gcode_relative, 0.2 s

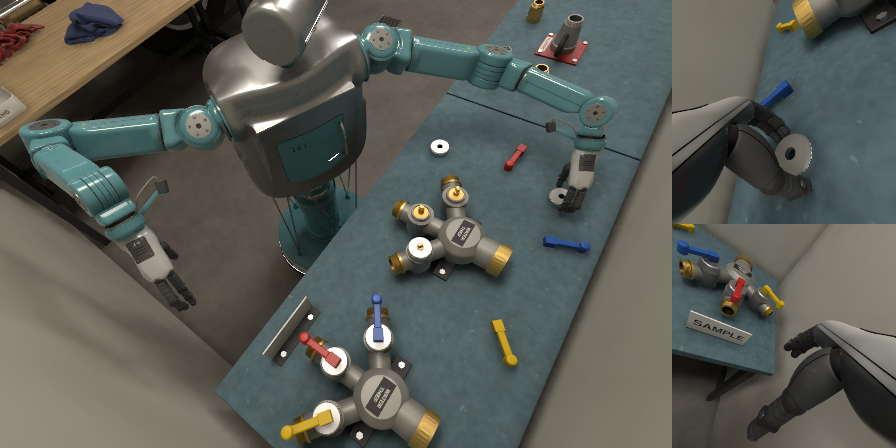R 403 -411 242, 0 0 -100, 100 0 0, 96, tips 15 -12 123, 21 106 124, 4 106 125. L 589 515 26, 0 0 -100, -81 59 0, 63, tips 15 -7 125, 24 -85 125, 6 -85 125. Base. Camera 821 -185 878, -49 14 -86, 47 87 -12

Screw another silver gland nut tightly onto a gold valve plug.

T2 G91 G1 X-0.8 Y0.0 Z-5.0 A0.0 B0.0 C0.0 S55.2
T2 M100 (thumb) 0.9 -2.1 0.0
T2 M100 (index) 0.0 3.7 0.1
T2 M100 (middle) 0.0 3.1 0.0
